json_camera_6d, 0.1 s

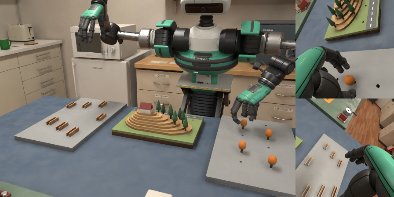R -213 -253 1062, 1 94 35, -36 33 -87, 96, tips 15 -12 123, 21 106 124, 4 106 125, -13 107 122, -28 104 102. L 349 73 920, 1 93 36, 97 -10 22, 42, tips 15 -18 124, 24 -75 125, 6 -75 125, -10 -41 66, -21 -39 60. Base. Camera 453, -2 -94 -35
{"right": {"position": [-0.213, -0.253, 1.062], "rotation": [0.934, 0.115, -0.339, -0.358, 0.328, -0.874], "gripper": 0.096, "thumb": [0.015, -0.012, 0.123], "index": [0.021, 0.106, 0.124], "middle": [0.004, 0.106, 0.125], "ring": [-0.013, 0.107, 0.122], "little": [-0.028, 0.104, 0.102]}, "left": {"position": [0.349, 0.073, 0.920], "rotation": [-0.244, -0.343, 0.907, 0.970, -0.098, 0.224], "gripper": 0.042, "thumb": [0.015, -0.018, 0.124], "index": [0.024, -0.075, 0.125], "middle": [0.006, -0.075, 0.125], "ring": [-0.010, -0.041, 0.066], "little": [-0.021, -0.039, 0.060]}, "base": [0.000, 0.000, 0.000]}

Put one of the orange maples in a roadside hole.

{"right": {"position": [-0.213, -0.253, 1.062], "rotation": [0.934, 0.115, -0.340, -0.358, 0.328, -0.874], "gripper": 0.096, "thumb": [0.015, -0.012, 0.123], "index": [0.021, 0.106, 0.124], "middle": [0.004, 0.106, 0.125], "ring": [-0.013, 0.107, 0.122], "little": [-0.028, 0.104, 0.102]}, "left": {"position": [0.350, 0.078, 0.922], "rotation": [-0.244, -0.336, 0.910, 0.970, -0.096, 0.224], "gripper": 0.027, "thumb": [0.015, -0.028, 0.124], "index": [0.024, -0.064, 0.125], "middle": [0.006, -0.065, 0.125], "ring": [-0.010, -0.041, 0.066], "little": [-0.021, -0.039, 0.060]}, "base": [0.000, 0.000, 0.000]}
